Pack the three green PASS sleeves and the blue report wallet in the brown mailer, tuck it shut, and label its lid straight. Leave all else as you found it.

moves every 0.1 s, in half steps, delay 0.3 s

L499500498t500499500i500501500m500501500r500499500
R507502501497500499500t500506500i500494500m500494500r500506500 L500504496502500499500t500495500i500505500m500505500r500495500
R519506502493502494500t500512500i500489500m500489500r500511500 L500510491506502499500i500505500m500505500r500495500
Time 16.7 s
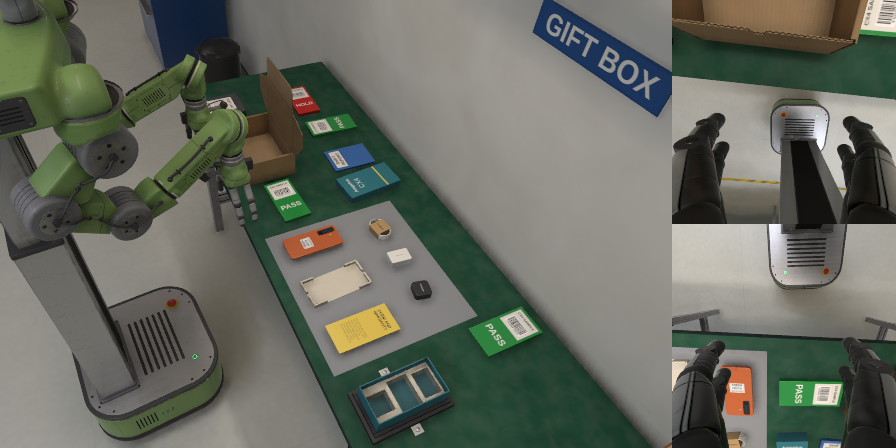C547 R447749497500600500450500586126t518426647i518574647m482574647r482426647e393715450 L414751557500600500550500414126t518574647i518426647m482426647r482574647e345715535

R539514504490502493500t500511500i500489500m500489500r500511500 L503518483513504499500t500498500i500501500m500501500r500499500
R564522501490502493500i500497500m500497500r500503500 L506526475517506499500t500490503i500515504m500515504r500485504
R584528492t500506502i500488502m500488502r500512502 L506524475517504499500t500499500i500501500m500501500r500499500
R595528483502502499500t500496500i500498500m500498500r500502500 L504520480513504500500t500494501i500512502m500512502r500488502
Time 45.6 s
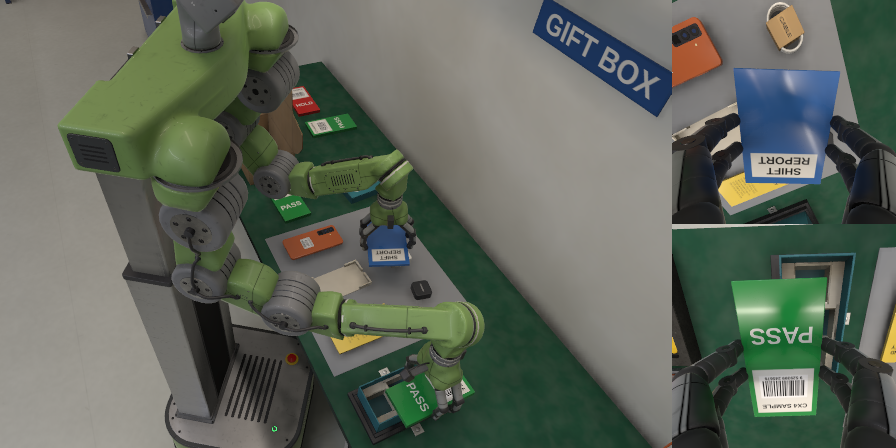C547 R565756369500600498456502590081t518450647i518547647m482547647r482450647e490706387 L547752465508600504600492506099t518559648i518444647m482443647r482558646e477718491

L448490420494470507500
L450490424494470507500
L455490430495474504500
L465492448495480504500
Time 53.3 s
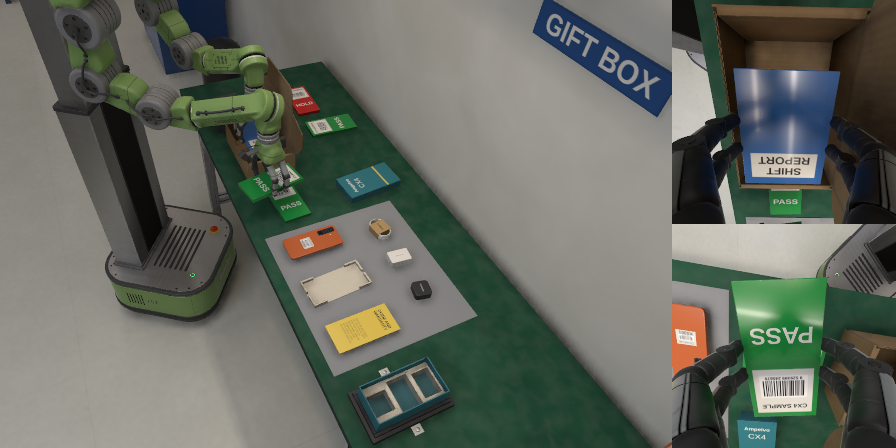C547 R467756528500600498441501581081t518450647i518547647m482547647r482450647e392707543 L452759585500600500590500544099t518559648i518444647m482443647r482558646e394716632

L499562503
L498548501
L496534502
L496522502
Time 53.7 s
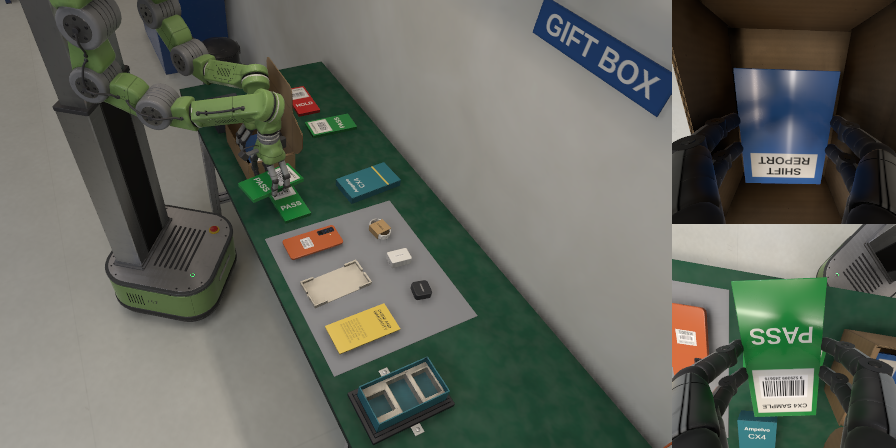C547 R467756528500600498441501581081t518450647i518547647m482547647r482450647e392707543 L452774585499600500590500544099t518559648i518444647m482443647r482558646e393722633

L498512501t500494501i500512501m500512501r500485501
L498504501t500498501i500504501m500504501r500495501
Lt500501500i500499500m500499500r500501500
Lt500501500i500499500m500499500r500501500
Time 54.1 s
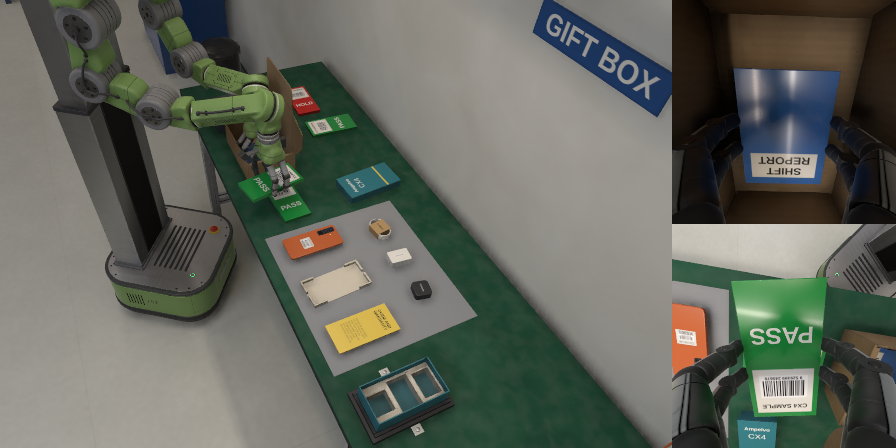C547 R467756528500600498441501581081t518450647i518547647m482547647r482450647e392707543 L452780585500600500590500544099t518559648i518444647m482443647r482558646e393723634

Lt500502500i500498500m500498500r500501500
Lt500502500i500498500m500498500r500502500
Lt500502500i500497500m500497500
Lt500502500i500497500
Lt500501500i500497500m500497500
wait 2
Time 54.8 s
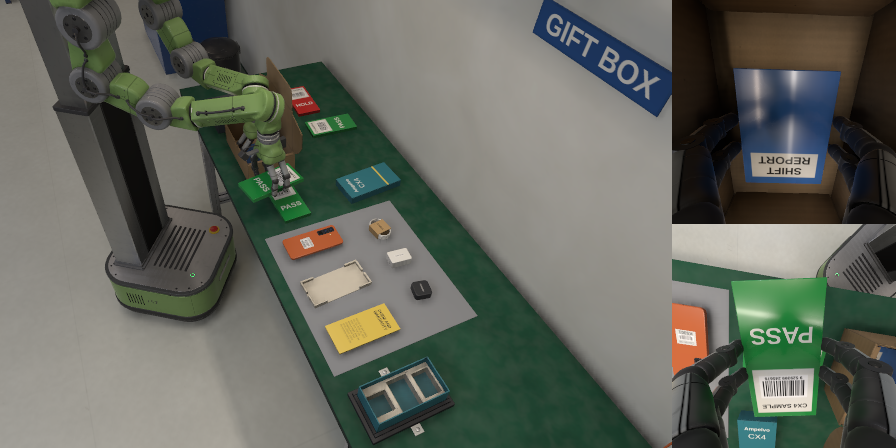C547 R467756528500600498441501581081t518450647i518547647m482547647r482450647e392707543 L452780585500600500590500544108t518564648i518440647m482440647r482562646e393723634

hold
L498484501m500499499
L498464501i500498499
L498438501t500499500
L498418501i500499500
L497402499500502500500r500501500
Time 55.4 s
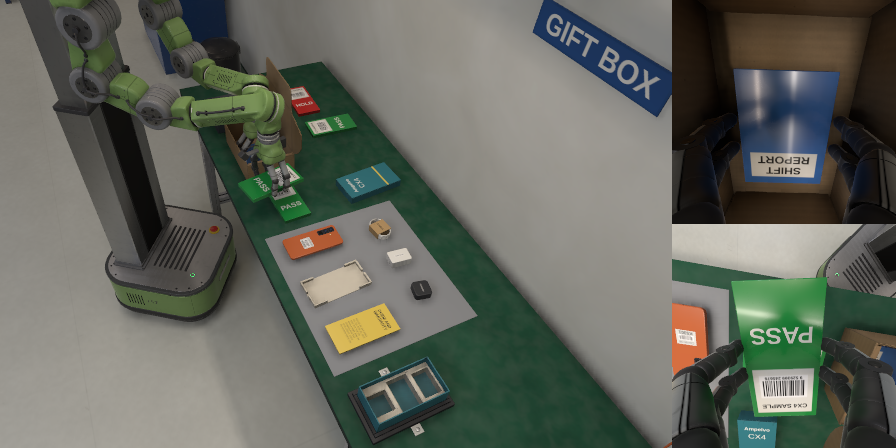C547 R467756528500600498441501581081t518450647i518547647m482547647r482450647e392707543 L452778585500600500590500544109t518564648i518439647m482439647r482562646e393723634

L497396497499504498500t500497499i500502500m500502500r500498500
L491394491496506491500i500504500m500505501r500494501
L485392482493512484500t500494501i500510502m500511502r500488502
L480390476487518477500t500499500i500501500m500501500r500499500
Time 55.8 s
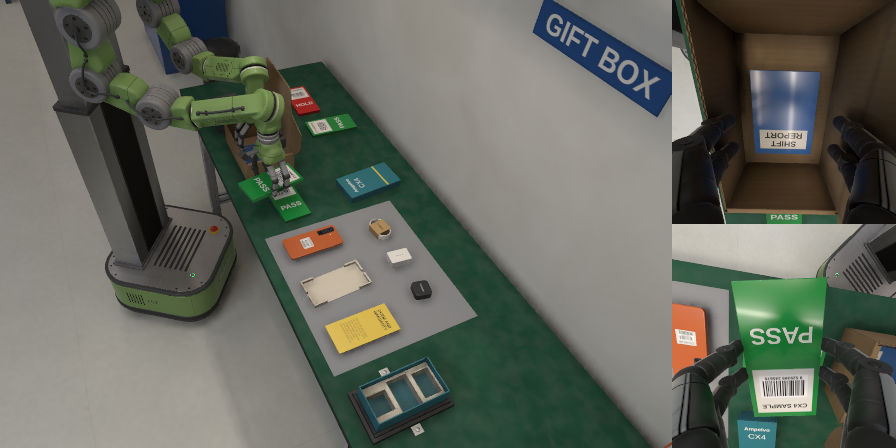C547 R467756528500600498441501581081t518450647i518547647m482547647r482450647e392707543 L452760585501600499590500543109t518562648i518438647m482438646r482562646e394716633

L481390473485520472500t500499500i500503500m500503500r500498500
L488390475486522469500t500501499i500497499m500496499r500505499
R498496505500498500500 L497388479488524468500
R493494514500490500500 L511390486490526469500
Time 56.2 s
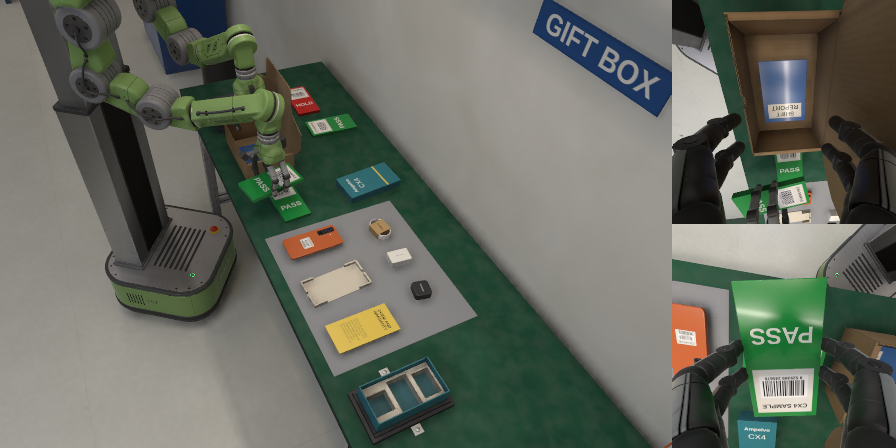C547 R467756528500600499441501581081t518450647i518547647m482547647r482450647e392707543 L450736580515598491593489534099t518558647i518444648m482444647r482555647e390710634

R486492528502480499500e495500504 L526394495490526469500e504466498
R475488551502466499500e494504505 L543402507494526472500m500499500e514468496
R467484572502450499500e487506510 L558410517497526475500e531474486
R465486586502440499500e483508512 L575424529502526479500e551480481
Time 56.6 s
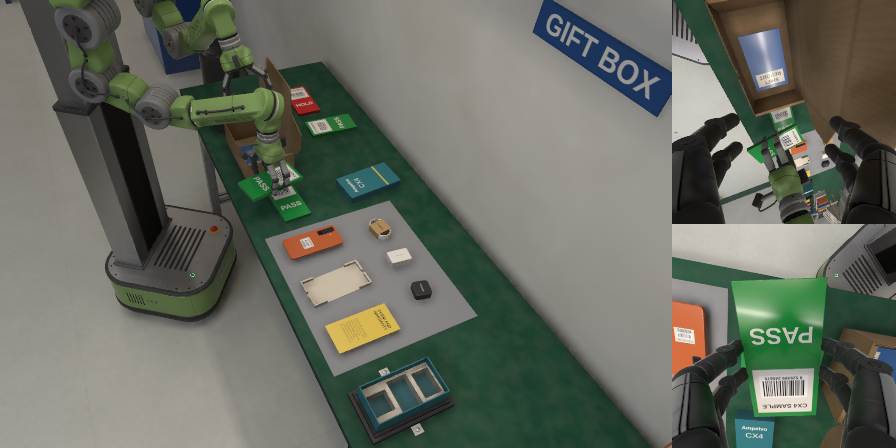C547 R466756529500600499438501579081t518450647i518547647m482547647r482450647e392706543 L451715576533592479594471520101t518559647i518442647m482442647r482559647e390706633

R465490593502434499500 L586442540505526487500
R469494596500432500500 L592464548508526494500
R472498597498432501500e488498512 L593484554512526501500e572468503
R477500599500432500500 L588508559514526507500
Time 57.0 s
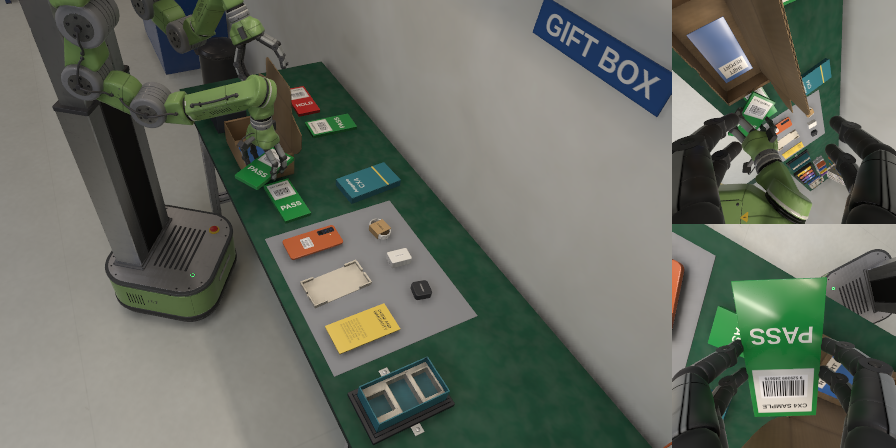C547 R460753543500600500415500553081t518449647i518547647m482547647r482450647e385709547 L464695579544585470589455502101t518559647i518442647m482441647r482559646e396699631

R480500600502432499500 L583530561518526511500
R481498594503436501500 L570552562520528515500
R484500584501442502500 L559570561520528515500
R490500564500456500500 L548584557519530513500
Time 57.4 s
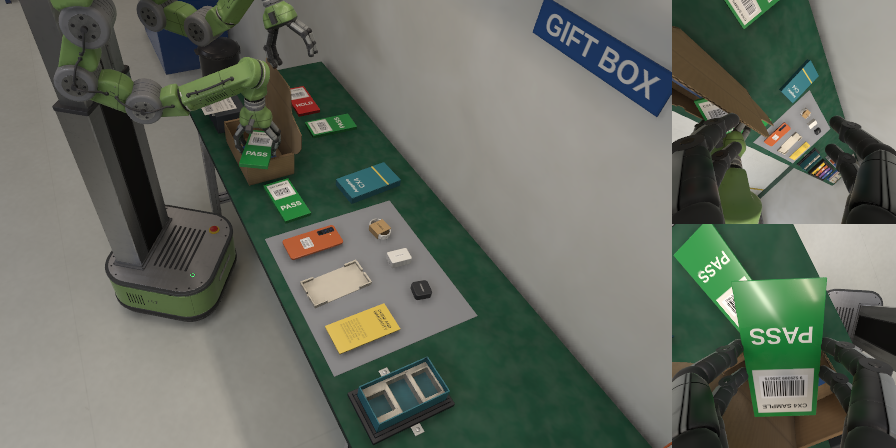C547 R454753564501600499400501504081t518449647i518547647m482547647r482450647e380709552 L484692590536588469588457480101t518559647i518442647m482441647r482559646e411691631

R492500541502472499500 L540592554521532512500
R494498520 L535598552520532511500
Re498462501 L530600550519532507500
R499498498500500500500 L525602550518534505500
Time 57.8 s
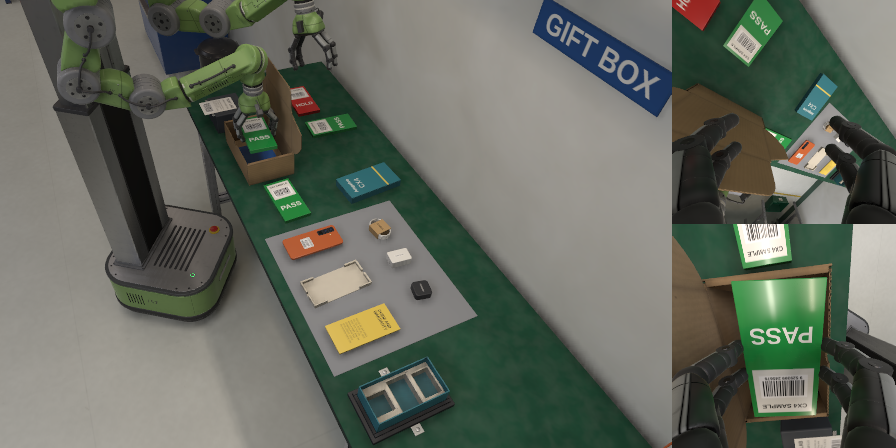C547 R451753583501600499408500460081t518449647i518547647m482547647r482450647e380708556 L498708606517596477584474452101t518559647i518442647m482441647r482559646e423686635

L523604551517534503500
L522604549515536504500
L522604549514536502500
L521600545513536500500
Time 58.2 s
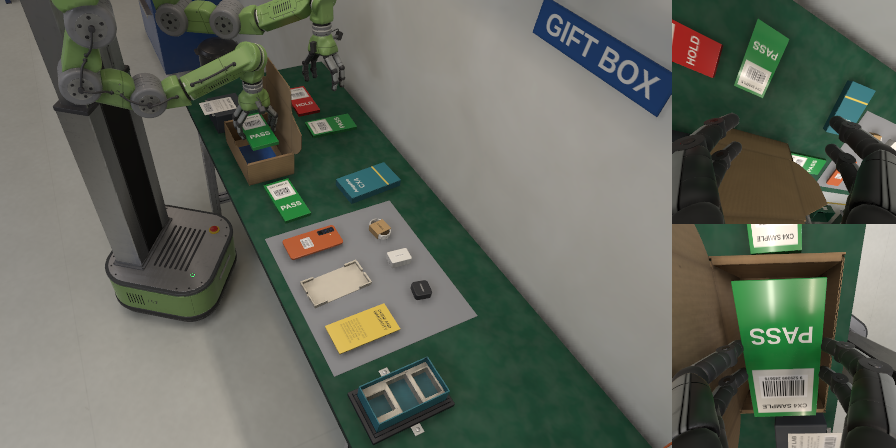C547 R451754584500600500410500457081t518449647i518547647m482547647r482450647e380708557 L505730618506599487569487429101t518559647i518442647m482441647r482559646e429690638

L519592542513532500500
L514570531511524499500
L506546519506516499500
L500522509
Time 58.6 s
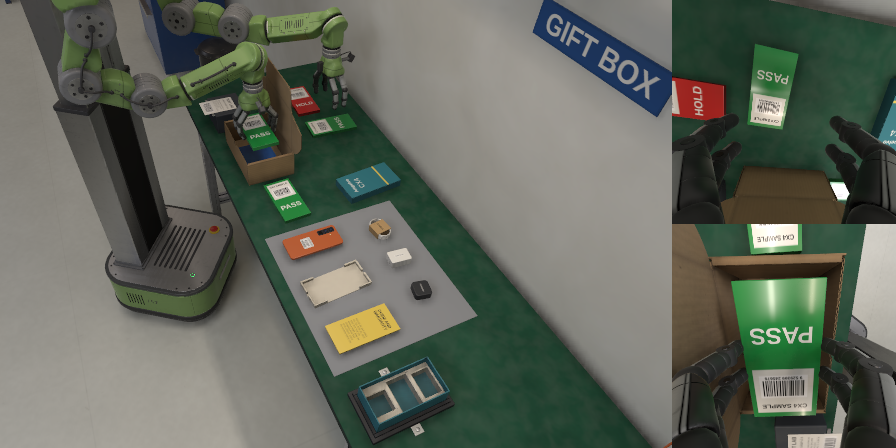C547 R451754585500600500410500457081t518449647i518547647m482547647r482450647e380708557 L510749627501600495551495414101t518559647i518442647m482441647r482559646e433693639

L496506502
hold
hold
hold
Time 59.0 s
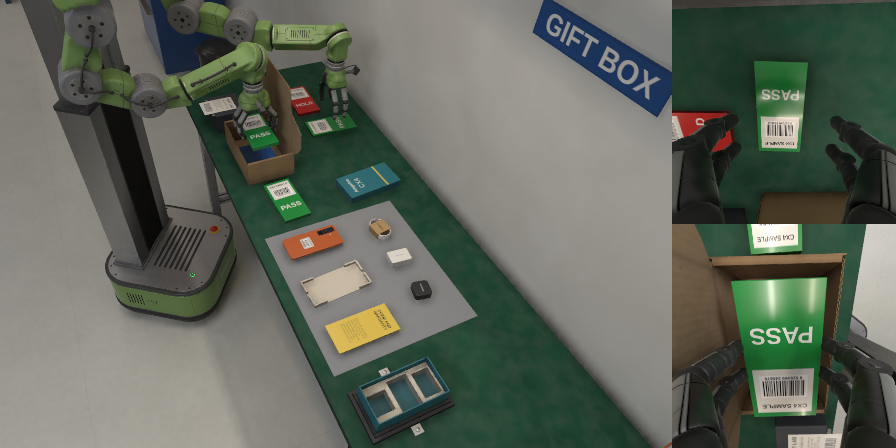C547 R451754585500600500410500457081t518449647i518547647m482547647r482450647e380708557 L513760633499600500539500408101t518559647i518442647m482441647r482559646e435695640

L497498499500502500500
R497498499 L497498499
R497498497
hold
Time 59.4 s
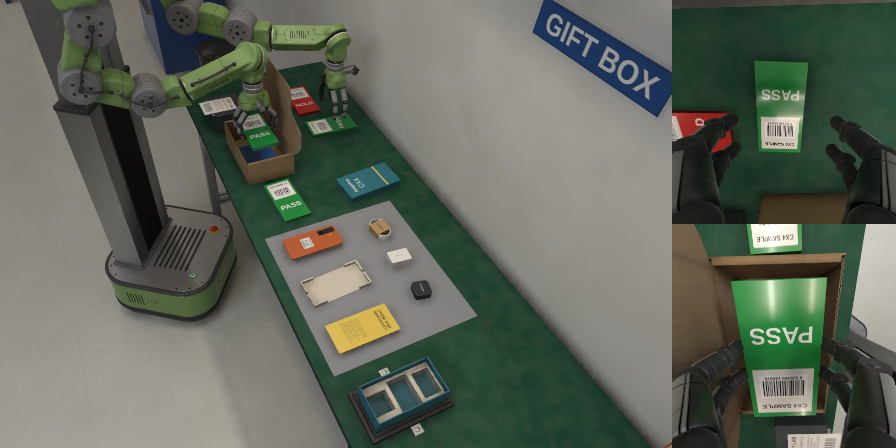C547 R451754584500600500410500457081t518449647i518547647m482547647r482450647e380708557 L512760633500600500539500408101t518559647i518442647m482441647r482559646e435695640

hold
hold
R499500503 L498510501
R500504504 L497522503500498500500
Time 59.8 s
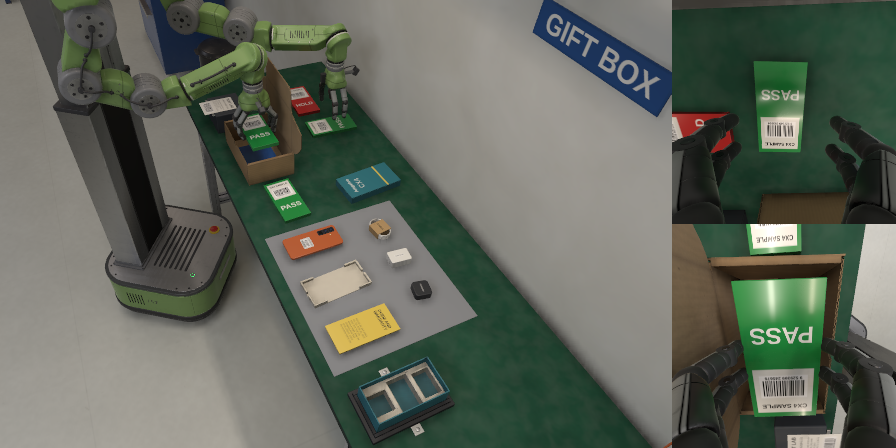C547 R451754584500600500410500457081t518449647i518547647m482547647r482450647e380708557 L512760633500600500538500408101t518559647i518442647m482441647r482559646e435695640

R501518506501498502500 L496538506
R500532509 L497550508
R499550507 L496556506
R500564504 L495552504
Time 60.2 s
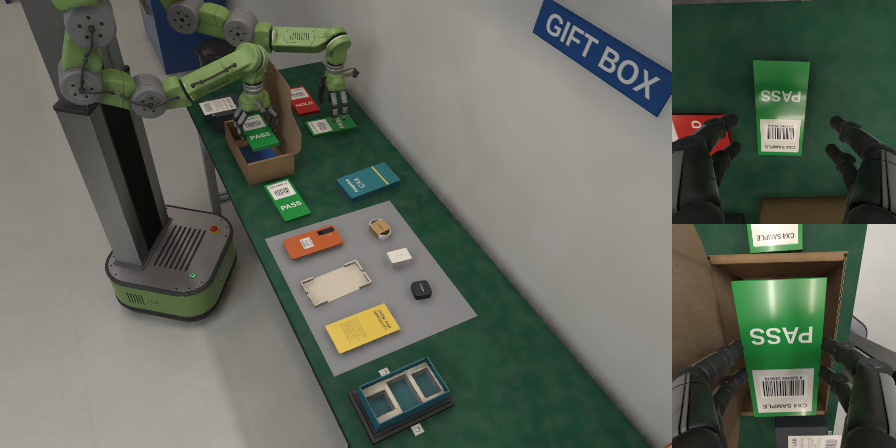C547 R451756585500600500410500456081t518449647i518547647m482547647r482450647e381709557 L512765633499600500539500408101t518559647i518442647m482441647r482559646e436697640

R498566501501500497500 L496544502
R497560499 L497536499
R497546499 L497524499
R497532499 L497514499
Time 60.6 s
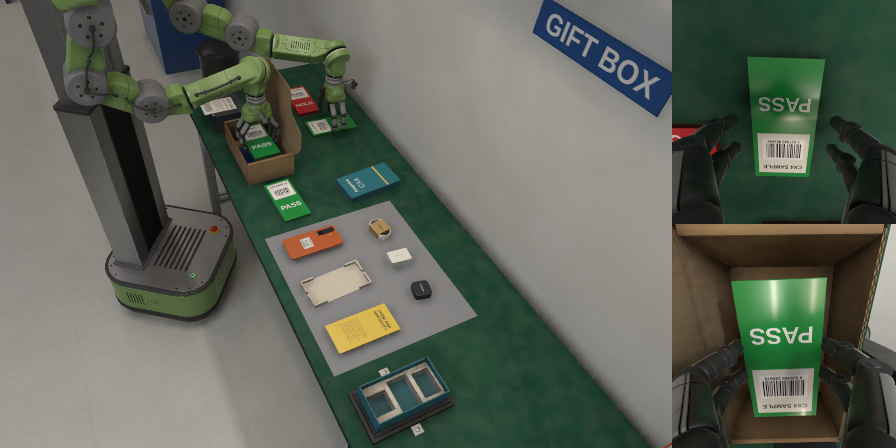C547 R451769586499600500410499456081t518449647i518547647m482547647r482450647e381714557 L512777634499600500539500408101t518559647i518442647m482441647r482559646e436701641

R497520499
R497512499 L497500499
hold
R497500499
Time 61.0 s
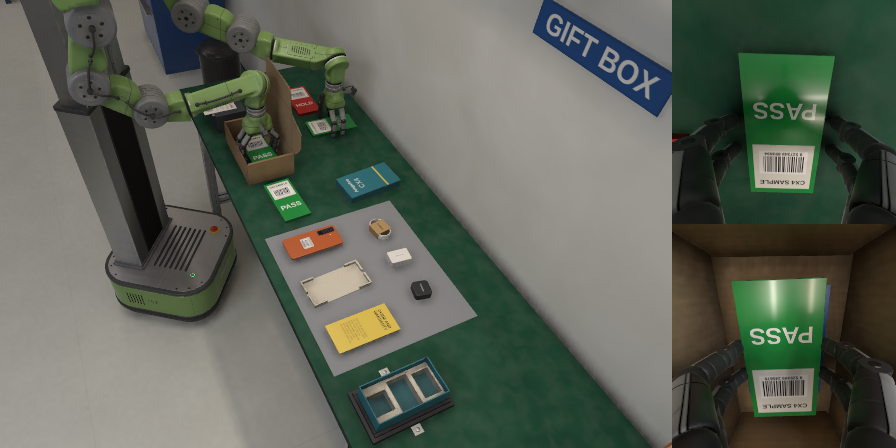C547 R451777586500600500410500456081t518449647i518547647m482547647r482450647e380717557 L512781634499600500539500408101t518559647i518441647m482441647r482559646e437701641

Rt500506500i500489499m500488499r500514499 Lt500497500i500502500m500503500r500497500
R497500499t500502500i500496500m500496500r500505500 Lt500491500i500508500m500509500r500491500
Rt500499500i500501500m500501500r500499500 Lt500488500i500512500m500512500r500487500
Rt500499500i500501500m500501500r500499500 Li500512500m500512500r500487500
Rt500498500i500502500m500502500r500499500 Lt500495500i500505500m500505500r500494500
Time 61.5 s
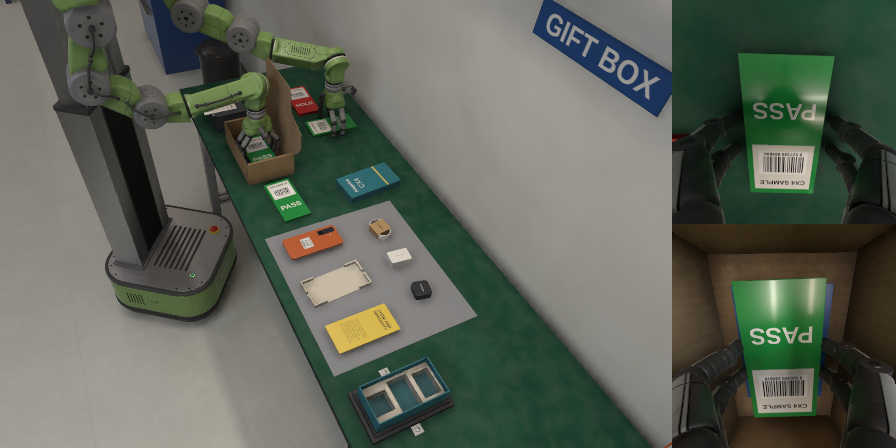C547 R451778586500600500410500456082t518449647i518547647m482547647r482450646e380717557 L512781634500600500539500408096t518555647i518443646m482445647r482557646e437701641

Rt500498500i500503500m500503500r500498500 Lt500506500m500502500r500498500
Rt500496500i500506500m500506500r500496500 Lt500502500i500508500m500508500r500492500
Rt500498500i500507500 Lt500496500i500514500m500515500r500485500
Ri500504500r500499500 Lt500491501i500518500m500518500r500481500
Rt500501500m500501500
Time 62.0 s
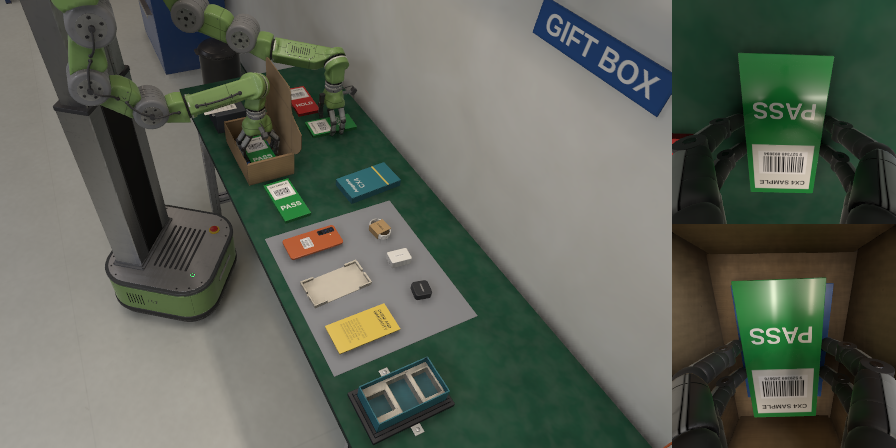C547 R451778586500600500410500456088t518446647i518550647m482550647r482447646e380717557 L512781634500600500539500408086t518552647i518450646m482450646r482549646e437701641

Lt500494500
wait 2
R499484498 L497492499
R499466498 L497480499
R497442499 L500454500
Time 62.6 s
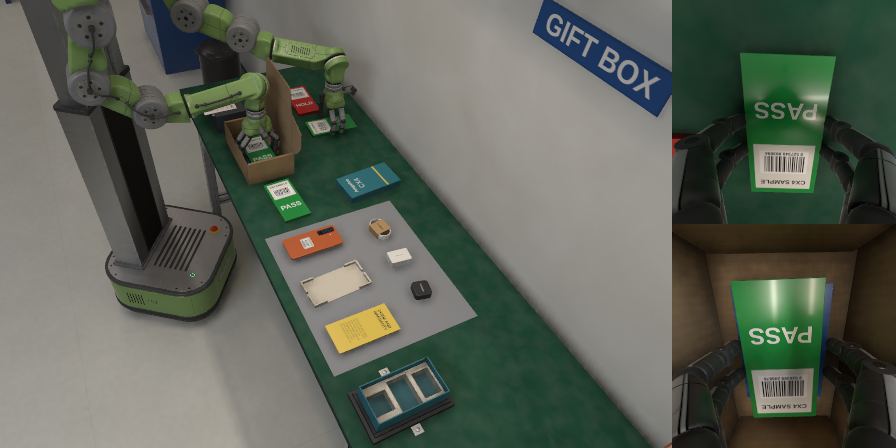C547 R451778586500600500410500456094t518445647i518555647m482554647r482445646e380717557 L512781634500600500539500408082t518550647i518452647m482452647r482549646e437701641

R497420499 L496430502
R497412493 L495414513502498499500
R501416482501500502500t500497500i500503500m500503500r500497500 L492412530500496500500
R504438456503502503500t500496500i500504500m500505500r500496500 L489420558501492502500
